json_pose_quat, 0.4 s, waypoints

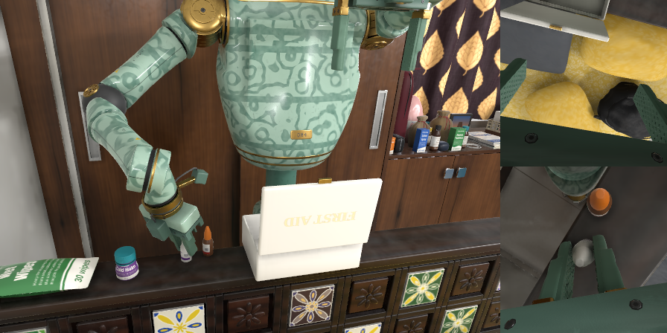R 334 -313 32, -26 26 -93, 71 71 0, 20. L 453 -20 404, 0 0 -100, 0 100 0, 110. Camera 913 -318 427, -91 21 -36, 22 97 2
{"right": {"position": [0.334, -0.313, 0.032], "rotation": [0.173, -0.377, -0.907, -0.069], "gripper": 0.020}, "left": {"position": [0.453, -0.020, 0.404], "rotation": [0.000, 0.001, -1.000, 0.000], "gripper": 0.110}}

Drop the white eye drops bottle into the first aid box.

{"right": {"position": [0.347, -0.296, 0.108], "rotation": [0.080, -0.382, -0.920, -0.035], "gripper": 0.000}, "left": {"position": [0.453, -0.020, 0.405]}}
